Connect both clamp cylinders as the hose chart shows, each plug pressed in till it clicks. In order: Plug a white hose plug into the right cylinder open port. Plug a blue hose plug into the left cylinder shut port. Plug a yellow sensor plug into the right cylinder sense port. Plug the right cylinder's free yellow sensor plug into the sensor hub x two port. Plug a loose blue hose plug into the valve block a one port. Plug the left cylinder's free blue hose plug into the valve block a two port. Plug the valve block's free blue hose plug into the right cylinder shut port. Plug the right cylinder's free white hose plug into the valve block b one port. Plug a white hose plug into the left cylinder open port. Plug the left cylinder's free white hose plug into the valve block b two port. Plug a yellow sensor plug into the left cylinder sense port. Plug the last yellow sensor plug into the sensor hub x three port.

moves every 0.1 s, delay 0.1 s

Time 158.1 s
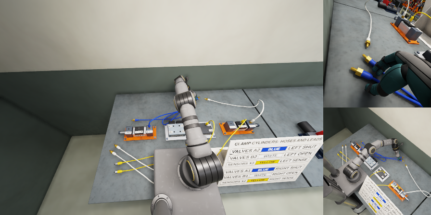C555 R565673395520593532576505436029t513518605i520561605m505560605e528599323

hold
Rm501500501
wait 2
Rm500501501
hold
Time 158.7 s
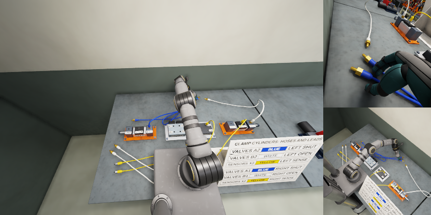C555 R565673395520593532576505436029t513518605i520561605m506560605e528599323

Rt500501500m499500501
R500501501501499500500m499500500
R500498500502498499500t501508498i500497499m499497499
R502497501504496497500t501516496i499493499m499493498
R505497504506494494500t502522493i499489498m500489497
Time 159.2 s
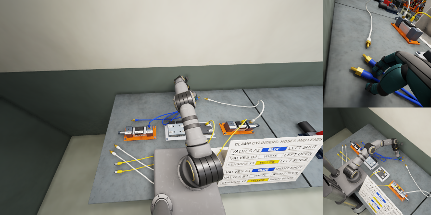C555 R565673395521592533577505437024t513522604i520559605m505559604e527598322

R508498507507493493500t502518494i499491498m500491497
R510499509506493492500t499489503i501503501m500504502
R509501508505494494500t498482505
R506504505t498481505m500507503
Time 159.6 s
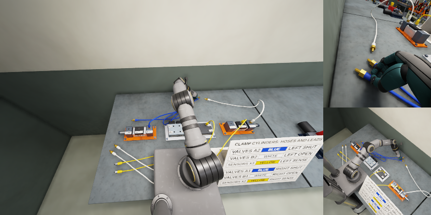C555 R567672397525588541582503443007t514533601i519553604m505553604e525596321

R503505502t499492502
hold
hold
Rt500503500
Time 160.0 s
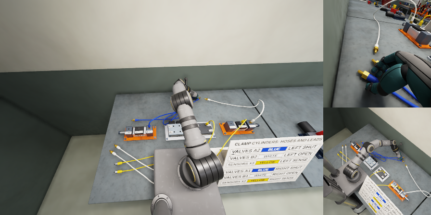C555 R568673398526586543583503445024t512520605i520557605m505556605e524597321

Rt500507500i500496501m500496501
Ri500496501
R500503501t500506500i500495500
Rt500506499i500492499m500495500
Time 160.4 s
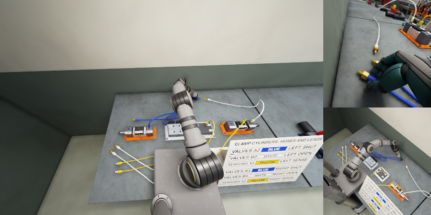C555 R568673398526586543583502445015t512526605i520554606m505554605e524597322

Rt500506499i500493499m500495500
Rt500503500i500494500m500495500
Rt501505498i499498499m500499499
Rt502514495i498495498m499495498
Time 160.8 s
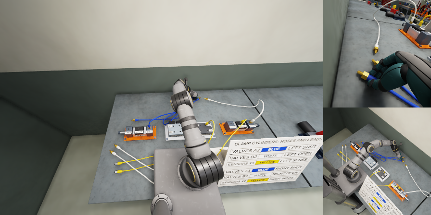C555 R568673398526586543583502445009t512528605i521549606m506551605e524597322

Rt503522490i498491495m499492495
Rt502522490i498490495m499490495
Rt502519492i498490496m499490496
Rt501513496i499493498m499493498
Rt500507498i499496499m500495499
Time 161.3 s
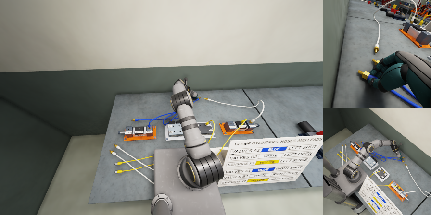C555 R568673398526586543584503445006t513531604i520549605m505551604e524597322

Rt500506498i499497499m500497499
hold
hold
hold
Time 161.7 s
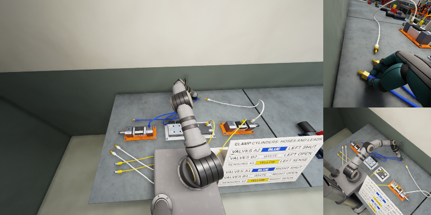C555 R568673398526586543584503445007t513530604i520549605m506551605e524597322

hold
R500501500
R500497500
R500491500
R500484500t499507498i500497499
R498479493499502501500t499505499m500496499
R495478481498506501500t500502500i500499500m500499500
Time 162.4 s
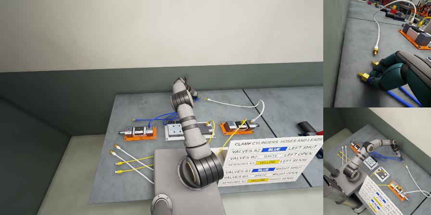C555 R568670398526586543583503445000t513535602i519546604m505549604e524596321

R490474465496511502500t501502500i500499500m500499500e495467486
R486468451495516503500t500496502i501501501m500500501
R482463441494520505500t500499502i501498501m500497501
R480460436492523507500t500500502
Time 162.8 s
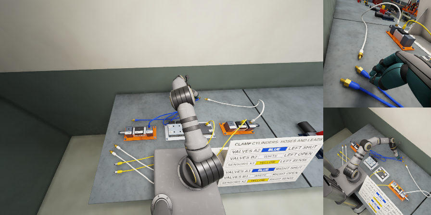C555 R565661387528589537576503435000t513535604i520546605m505548604e522586317

R478460438491524511500t500503500i500495500m500496500
R483470455492520511500t500502500i499498500m500499500
R490483475t501511496i498494498m500495498
Rt502519492i497491496m499492496
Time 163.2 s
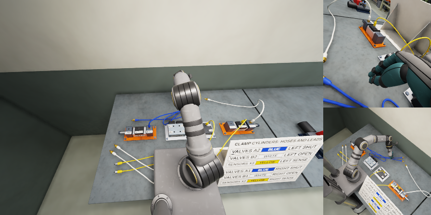C555 R559650369526594524558504419000t512536605i520543606m505545605e522572308

R499498497498502502500t503520491i498490496m499491495
Rt502510496i499495498m499496498
Rt501501500i499499500m500499500
Ri499500499m500500501
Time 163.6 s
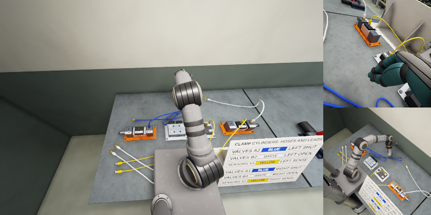C555 R558649367524595521556504417000t513539604i521543605m505544605e523571307

R502501505500497499500t500499499i499500500m500501500
R505502513500492497500t500493500i501506500m500506500
R509504525500485495500t500486500i501512501m500512500
R513505536500479493500t500484501i500513500m500513501
R516507544500474491500t500489500m500508500
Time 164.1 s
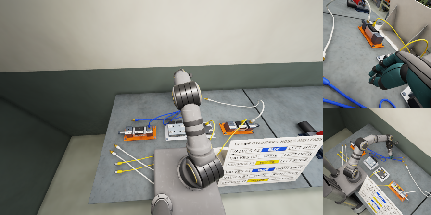C555 R559649370525594522562502421004t512532604i521548606m505549605e523573308

R517507548500471490500
R517510547500470490500
R516515544500469490500
R513522535501472491500
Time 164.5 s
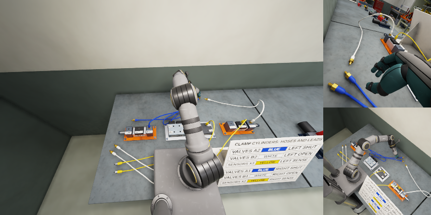C555 R564652385527592529582494443023t513522604i520557606m505557605e522579313

R509527523501476492500
R506524511501483494500
R503515504500490497500
R501507501500495499500
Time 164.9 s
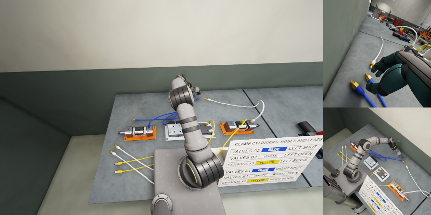C555 R567659395526589537594486467023t513521604i520557606m505557605e521584315

hold
hold
R501500500
R501501501
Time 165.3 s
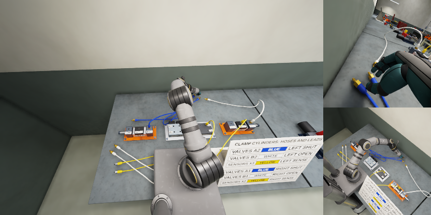C555 R568661395525589538595485472023t513521604i520557606m505557605e520585315

R502506503
R504513506500501500500
R505521509
R505526511500502500500
